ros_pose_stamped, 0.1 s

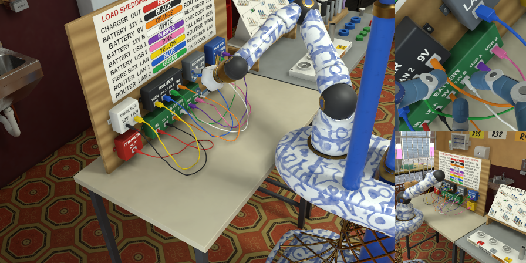R 553 64 211, 79 -23 -57, -61 -24 -75, 28, tips 0 -24 148, 18 10 147, -18 11 147. Base. Camera -273 1089 975, 52 -61 -60, -80 -60 -8
pose: {position: {x: 0.5531, y: 0.0636, z: 0.2113}, orientation: {x: -0.667, y: 0.583, z: -0.421, w: 0.196}}
gripper: {position: 0.0283}
thumb: {thumb_x: 0.0000, thumb_y: -0.0245, thumb_z: 0.1477}
index: {index_x: 0.0181, index_y: 0.0104, index_z: 0.1468}
middle: {middle_x: -0.0180, middle_y: 0.0109, middle_z: 0.1470}
base: {forward: 0.0000, left: 0.0000, turn_left: 0.000}

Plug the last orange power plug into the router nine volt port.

pose: {position: {x: 0.5138, y: 0.0381, z: 0.2197}, orientation: {x: -0.643, y: 0.665, z: -0.347, w: 0.155}}
gripper: {position: 0.0264}
thumb: {thumb_x: 0.0000, thumb_y: -0.0216, thumb_z: 0.1468}
index: {index_x: 0.0184, index_y: 0.0110, index_z: 0.1472}
middle: {middle_x: -0.0187, middle_y: 0.0113, middle_z: 0.1471}
base: {forward: -0.0001, left: 0.0000, turn_left: 0.000}
